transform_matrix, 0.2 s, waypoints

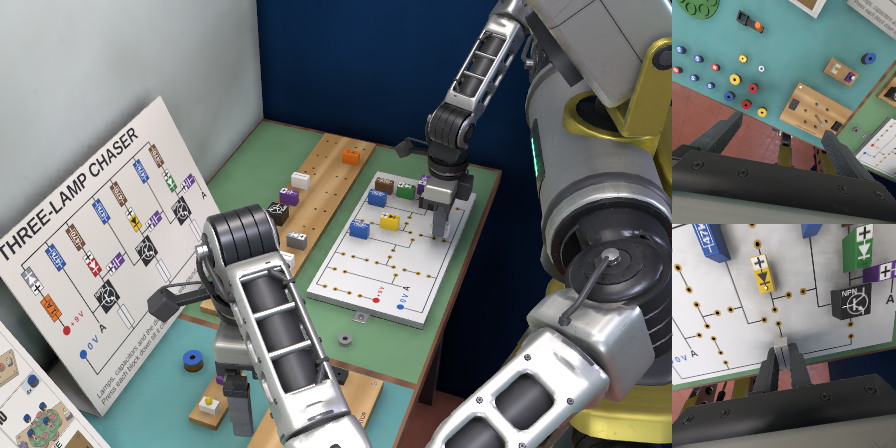R 190 -337 809, 0 0 -100, -25 -97 0, 15. L 408 206 1006, 0 0 -100, 0 -100 0, 110. Base. Camera 256 757 1704, 8 -77 -64, -99 -12 1
right matrix: 0.967 -0.253 -0.001 0.190 -0.253 -0.967 -0.001 -0.337 0.000 0.001 -1.000 0.809; gripper: 0.015
left matrix: 1.000 0.000 -0.001 0.408 0.000 -1.000 -0.001 0.206 -0.001 0.001 -1.000 1.006; gripper: 0.110
base: 0.000 0.000 0.000

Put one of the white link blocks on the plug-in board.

right matrix: 0.967 -0.255 -0.001 0.189 -0.255 -0.967 0.003 -0.337 -0.002 -0.003 -1.000 0.799; gripper: 0.000
